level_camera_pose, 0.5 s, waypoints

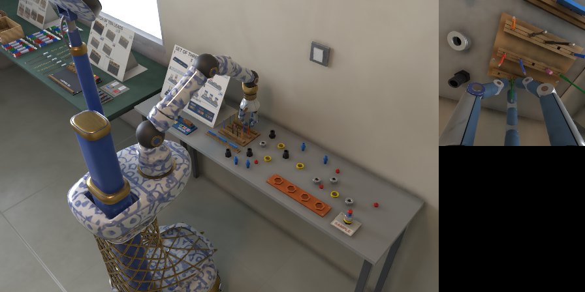R 93 1262 1612, -1 100 -1, -58 0 81, 13, tips 0 -15 147, 12 7 147, -13 8 147. Base. Camera 2099, -3 66 75, 100 4 0
R523815653499600499442500581013t500500500i500500500m500500500 B500500500

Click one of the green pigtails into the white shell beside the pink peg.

R523815653500600500442500582000t500507500i493496500m506496500
